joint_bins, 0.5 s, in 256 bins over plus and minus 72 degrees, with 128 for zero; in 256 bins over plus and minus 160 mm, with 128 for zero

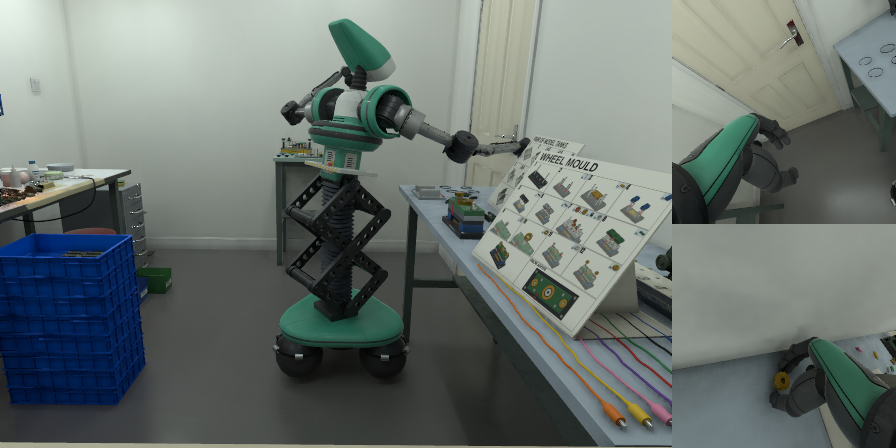R joints 65 35 -41 50 16 -83 80, 646 -479 815, 1 1 -100, 26 -97 0, 38, tips 15 20 125, 23 73 126, 6 74 125, -10 40 66, -21 39 59. L joints 131 106 -79 132 103 -90 15, 335 348 1124, 1 0 -100, -96 26 -1, 36, tips 15 -21 124, 24 -72 125, 6 -73 126, -10 -40 66, -21 -39 60. Torso joints 221. Base. Camera -975 -1560 1164, 50 83 -26, 86 -51 2

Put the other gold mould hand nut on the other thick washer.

128 129 128 129 128 127 128 99 128 129 128 128 126 128 128 127 128 128 128 128 128 128 128 128 128 128 128 128 128 128 95 128 128 128 128 128 128 128 128 128 128 128 128 128 128 128 128 128 128 128
